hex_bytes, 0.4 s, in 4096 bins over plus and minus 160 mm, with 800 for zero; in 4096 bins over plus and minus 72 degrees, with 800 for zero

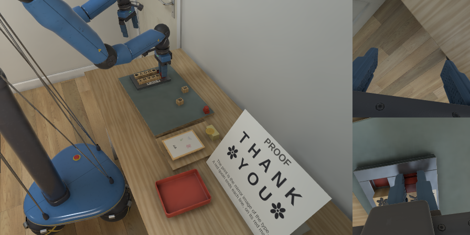R -68 769 1115, -1 100 0, 44 0 -90, 19. L -253 656 1364, 10 99 3, -44 7 -89, 94. Camera 817, 0 70 72, 100 0 0

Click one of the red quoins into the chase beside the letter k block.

7F8804868800800800FFF7FF7FF800800800800000
